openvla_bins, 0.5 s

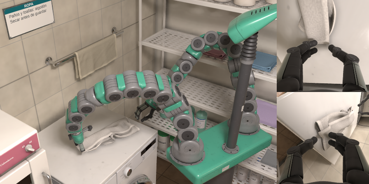R 12 151 1916, -64 76 13, -65 -44 -62, 29, tips 0 -23 145, 12 23 146, -12 22 147. L -304 283 1722, 0 63 78, 47 69 -55, 29, tips 0 24 145, 12 -23 147, -12 -22 146. Camera 2051, 0 -85 -53

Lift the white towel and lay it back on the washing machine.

128 128 128 128 128 128 59 128 128 128 128 128 128 128 128 128 122 126 142 66 58 82 60 128 128 128 128 128 128 128 128 128
